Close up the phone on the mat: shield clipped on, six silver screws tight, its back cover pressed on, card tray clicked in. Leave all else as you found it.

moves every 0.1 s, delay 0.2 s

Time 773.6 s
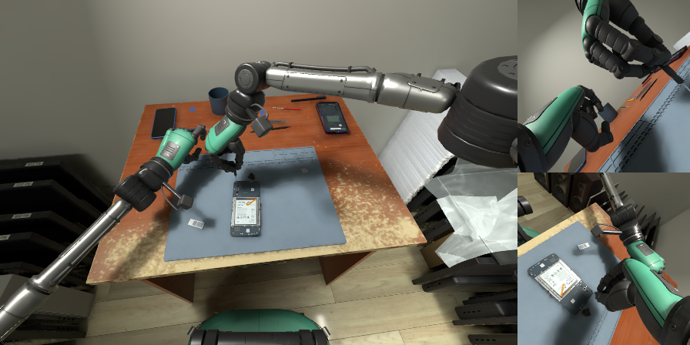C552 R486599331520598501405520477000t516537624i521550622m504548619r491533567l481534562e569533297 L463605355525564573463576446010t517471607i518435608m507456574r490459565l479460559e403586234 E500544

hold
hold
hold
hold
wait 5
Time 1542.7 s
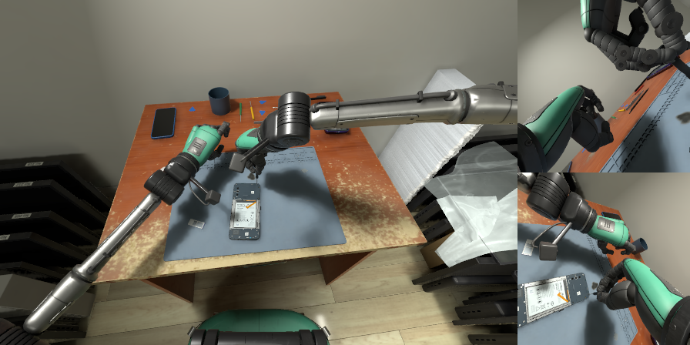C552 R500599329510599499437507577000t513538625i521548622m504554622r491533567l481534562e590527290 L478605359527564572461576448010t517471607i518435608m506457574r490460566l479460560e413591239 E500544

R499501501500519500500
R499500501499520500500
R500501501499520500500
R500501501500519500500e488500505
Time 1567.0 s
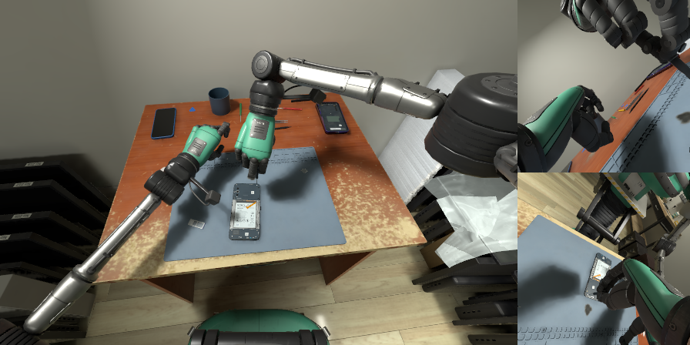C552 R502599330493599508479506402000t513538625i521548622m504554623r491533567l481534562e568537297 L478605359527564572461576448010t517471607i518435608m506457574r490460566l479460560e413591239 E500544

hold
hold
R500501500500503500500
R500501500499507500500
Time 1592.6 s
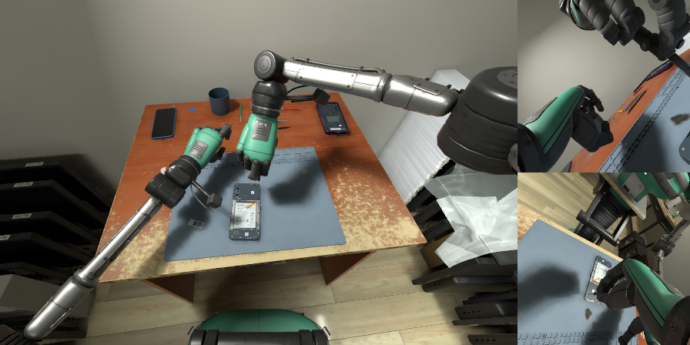C552 R504598327493599508478506403000t513538625i521548622m504554623r491533567l481534562e571535297 L479605357527564572461576448010t517471607i518435608m506457574r490460566l479460560e414592237 E500544

hold
hold
hold
hold
hold
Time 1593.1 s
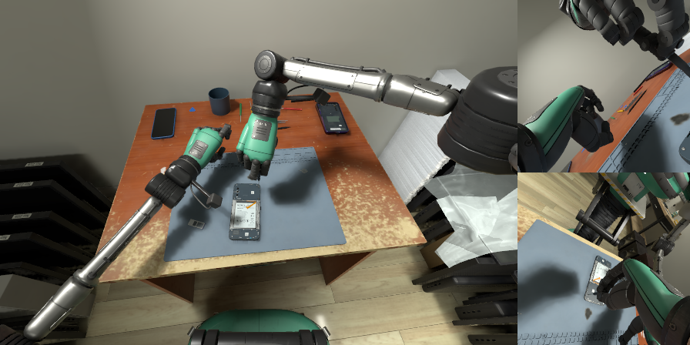C552 R504598327493599508478506403000t513538625i521548622m504554623r491533567l481534562e571535297 L479605357527564572461576448010t517471607i518435608m506457574r490460566l479460560e414592237 E500544

hold
hold
hold
hold
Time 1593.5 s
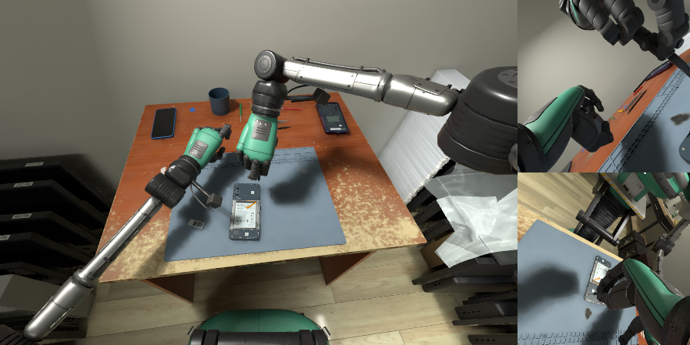C552 R504598327493599508478506403000t513538625i521548622m504554623r491533567l481534562e571535297 L479605357527564572461576448010t517471607i518435608m506457574r490460566l479460560e414592237 E500544

hold
hold
hold
hold
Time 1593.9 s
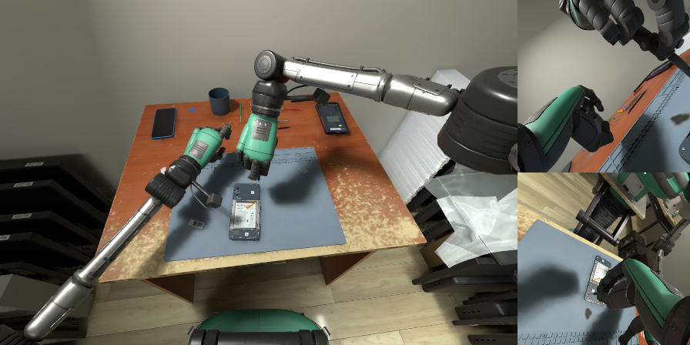C552 R504598327493599508478506403000t513538625i521548622m504554623r491533567l481534562e571535297 L479605357527564572461576448010t517471607i518435608m506457574r490460566l479460560e414592237 E500544

hold
hold
hold
hold
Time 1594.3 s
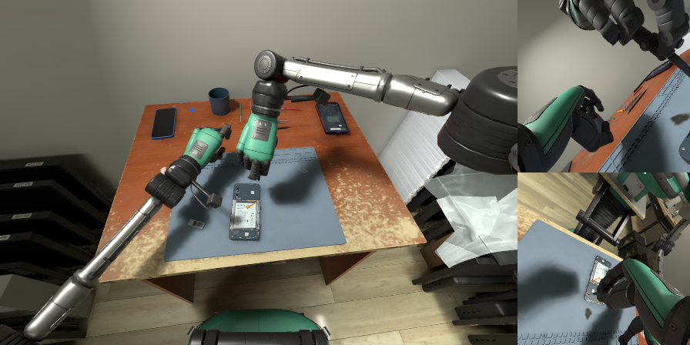C552 R504598327493599508478506403000t513538625i521548622m504554623r491533567l481534562e571535297 L479605357527564572461576448010t517471607i518435608m506457574r490460566l479460560e414592237 E500544

hold
hold
hold
hold
hold
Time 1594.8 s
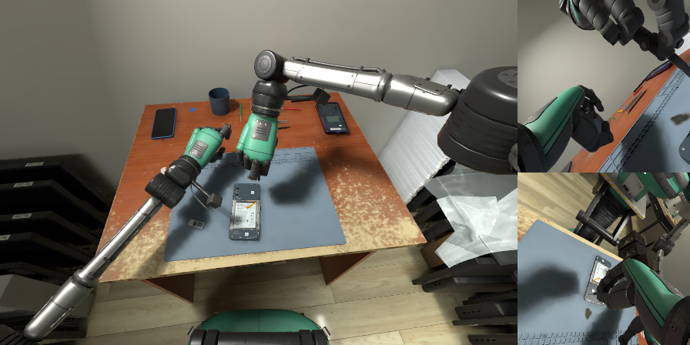C552 R504598327493599508478506403000t513538625i521548622m504554623r491533567l481534562e571535297 L479605357527564572461576448010t517471607i518435608m506457574r490460566l479460560e414592237 E500544

hold
hold
hold
hold
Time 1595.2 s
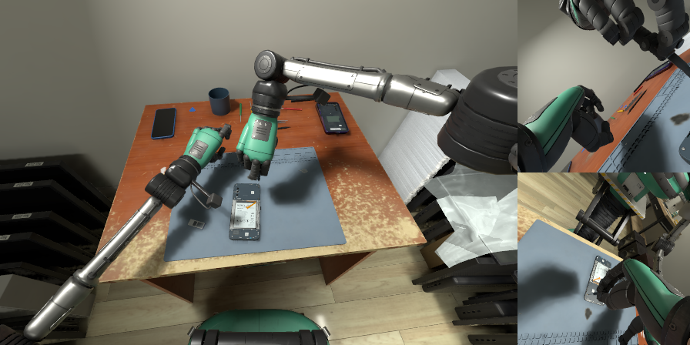C552 R504598327493599508478506403000t513538625i521548622m504554623r491533567l481534562e571535297 L479605357527564572461576448010t517471607i518435608m506457574r490460566l479460560e414592237 E500544

hold
hold
hold
hold
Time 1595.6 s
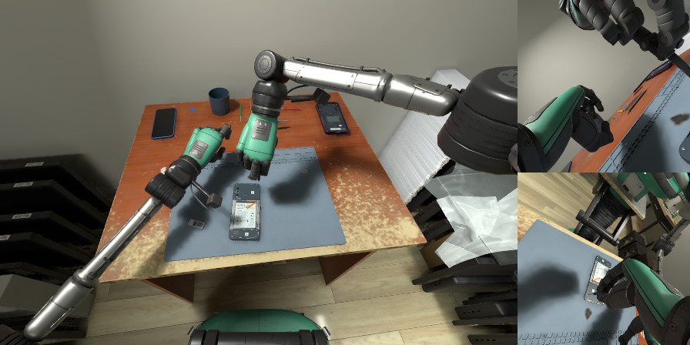C552 R504598327493599508478506403000t513538625i521548622m504554623r491533567l481534562e571535297 L479605357527564572461576448010t517471607i518435608m506457574r490460566l479460560e414592237 E500544

hold
hold
hold
hold
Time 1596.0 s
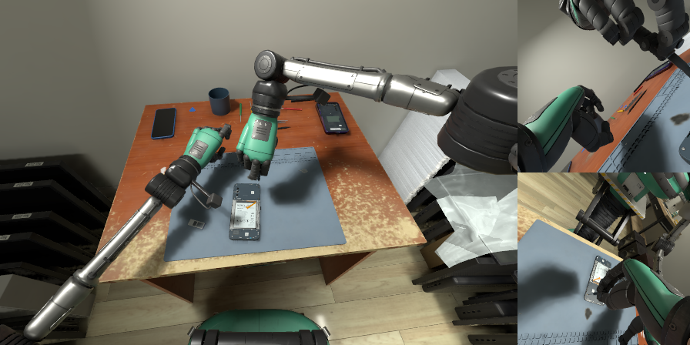C552 R504598327493599508478506403000t513538625i521548622m504554623r491533567l481534562e571535297 L479605357527564572461576448010t517471607i518435608m506457574r490460566l479460560e414592237 E500544

hold
hold
hold
hold
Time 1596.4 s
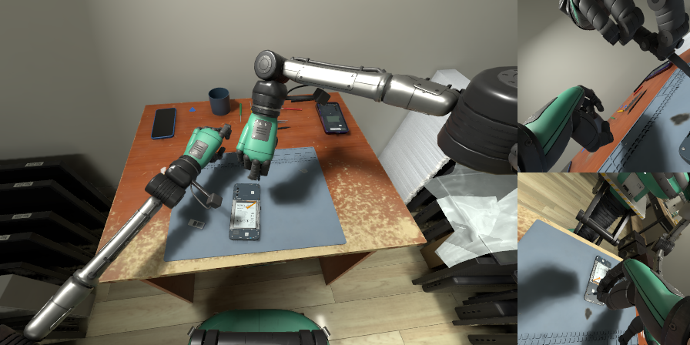C552 R504598327493599508478506403000t513538625i521548622m504554623r491533567l481534562e571535297 L479605357527564572461576448010t517471607i518435608m506457574r490460566l479460560e414592237 E500544

hold
hold
hold
hold
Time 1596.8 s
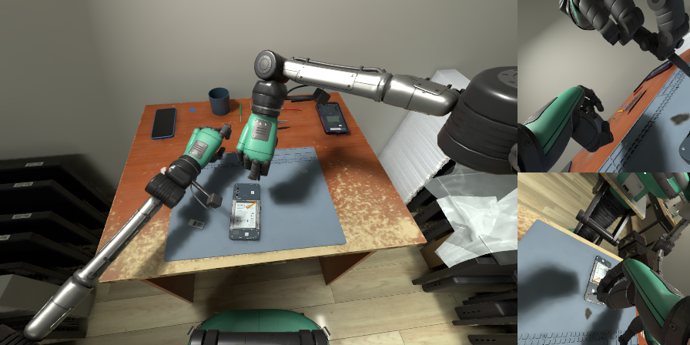C552 R504598327493599508478506403000t513538625i521548622m504554623r491533567l481534562e571535297 L479605357527564572461576448010t517471607i518435608m506457574r490460566l479460560e414592237 E500544

hold
hold
hold
hold
